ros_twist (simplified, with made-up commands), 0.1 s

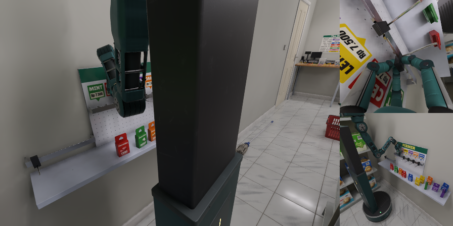R 487 -166 270, 29 -3 -96, -39 91 -15, 7, tips 0 -7 151, 19 11 152, -6 3 152. Base. Camera -264 277 508, 61 -70 -38, -76 -65 -3

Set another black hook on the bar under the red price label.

twist: {linear: {x: 0.030, y: 0.000, z: -0.032}, angular: {x: 0.00, y: 0.00, z: 0.00}}
gripper: {position: 0.000}
thumb: {thumb_x: 0.000, thumb_y: 0.000, thumb_z: 0.000}
index: {index_x: 0.000, index_y: 0.000, index_z: 0.000}
middle: {middle_x: 0.000, middle_y: 0.000, middle_z: 0.000}
cmd_vel: {linear: {x: 0.000, y: 0.000}, angular: {z: 0.00}}
